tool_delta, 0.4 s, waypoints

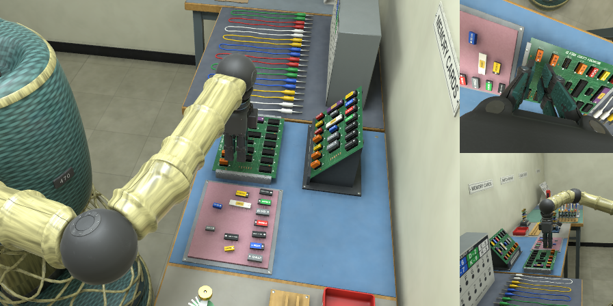R 15 839 877, 1 100 0, 17 0 99, 16. Camera 911, 0 69 72, 100 0 0

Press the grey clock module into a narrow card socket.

R521339500501501499500
